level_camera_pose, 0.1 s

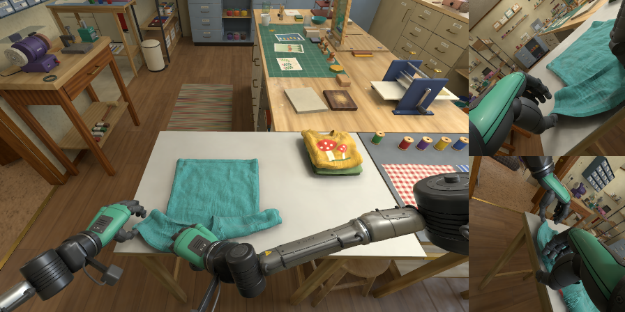R -114 548 181, -21 97 14, -80 -26 55, 31, tips 15 24 124, 21 69 126, 4 70 125, -12 70 122, -28 72 110. L -263 551 270, 11 92 37, -23 38 -90, 30, tips 15 -24 124, 21 -69 125, 4 -69 125, -13 -70 121, -28 -72 109. Base. Head 0 46. Camera 1454, 0 73 69, 100 0 0
R472637295479597514420474555031t500500500i500500500m500500500r500500500l500500500 L434638317511592537477538410030t500500500i500500500m500500500r500500500l500500500 B500500500 E500500

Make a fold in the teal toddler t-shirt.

R473633296482598512421479557031t500499500 L433635317510594532475533409030l500501500
